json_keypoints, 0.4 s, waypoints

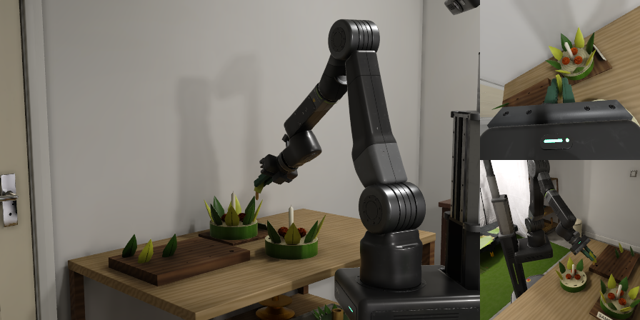R 319 -508 212, 54 -62 -57, -84 -40 -36, 9. Base. Camera 536 1431 533, -8 -99 -13, -100 8 -1
{"arm": {"points": [254.0, -433.4, 279.9, 330.9, -502.4, 217.2, 306.7, -514.0, 207.0]}, "base": [0.0, 0.0, 0.000]}

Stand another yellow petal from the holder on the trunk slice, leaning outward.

{"arm": {"points": [161.4, -491.3, 262.3, 254.8, -520.7, 191.7, 238.4, -540.7, 183.5]}}
